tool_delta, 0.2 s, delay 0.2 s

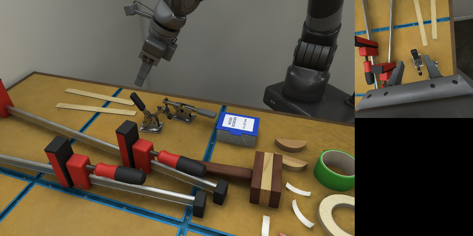R -97 332 605, -45 89 9, 18 0 98, 55. Camera 511, -2 62 79, 100 2 0

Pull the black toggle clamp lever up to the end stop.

R512500464500485500500
